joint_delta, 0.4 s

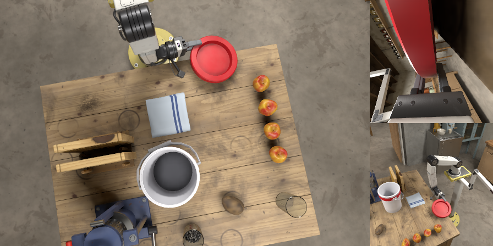R joints -6 64 129 -89 -79 77, 337 209 38, -12 98 -19, 2 -18 -98, 23. Camera 729 85 1043, -10 2 -99, 18 98 0

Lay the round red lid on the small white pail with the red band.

R530362553579477574495
